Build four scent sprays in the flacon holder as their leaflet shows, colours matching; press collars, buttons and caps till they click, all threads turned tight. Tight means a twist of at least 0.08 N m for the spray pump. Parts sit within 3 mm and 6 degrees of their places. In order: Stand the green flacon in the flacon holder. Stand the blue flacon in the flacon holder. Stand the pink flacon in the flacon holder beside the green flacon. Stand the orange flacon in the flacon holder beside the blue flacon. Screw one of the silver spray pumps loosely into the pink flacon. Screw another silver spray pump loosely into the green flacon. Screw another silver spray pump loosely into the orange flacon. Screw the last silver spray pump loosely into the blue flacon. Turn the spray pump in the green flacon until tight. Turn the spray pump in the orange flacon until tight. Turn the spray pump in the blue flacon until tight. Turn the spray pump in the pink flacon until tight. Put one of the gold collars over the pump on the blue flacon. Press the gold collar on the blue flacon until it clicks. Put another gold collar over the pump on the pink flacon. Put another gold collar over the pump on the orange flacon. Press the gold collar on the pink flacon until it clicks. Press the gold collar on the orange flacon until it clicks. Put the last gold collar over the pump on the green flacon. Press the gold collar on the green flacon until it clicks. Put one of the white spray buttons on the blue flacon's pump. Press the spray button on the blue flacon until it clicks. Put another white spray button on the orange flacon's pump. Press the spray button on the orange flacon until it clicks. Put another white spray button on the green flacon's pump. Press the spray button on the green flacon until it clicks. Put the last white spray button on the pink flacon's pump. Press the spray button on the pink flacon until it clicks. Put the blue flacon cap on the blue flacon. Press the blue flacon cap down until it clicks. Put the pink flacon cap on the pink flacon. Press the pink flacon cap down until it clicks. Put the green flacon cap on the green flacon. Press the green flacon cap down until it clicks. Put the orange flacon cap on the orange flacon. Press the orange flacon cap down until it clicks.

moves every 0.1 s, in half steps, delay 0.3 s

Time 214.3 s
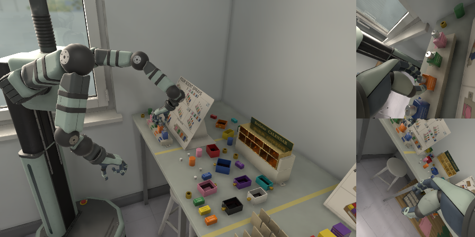C527 R442653427500600500582500557048t513509605i520569605m506570605r492533555e429542419 L479657540500600500599500486026t513480604i520441605m505441605r491466555e453571538

Lt500496500i500505500m500505500
Lt500496500i500505500m500505500
Lt500497500
Lt500497500
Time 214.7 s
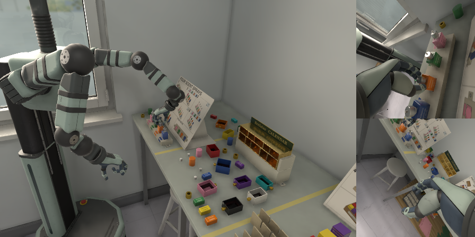C527 R442653427500600500582500557048t513509605i520569605m506570605r492533555e429542419 L479657540500600500599501484019t513477604i520445605m505445605r491466555e453571538

Lt500494499i499504499m500503499
L496500500500504500500t501486495i498508497m500506497r500500498
L496500500500524500500t502480492i498512496m499509496
L494498503498548500500m499508496r500500497
L494496503498572500500t502484494m500507497
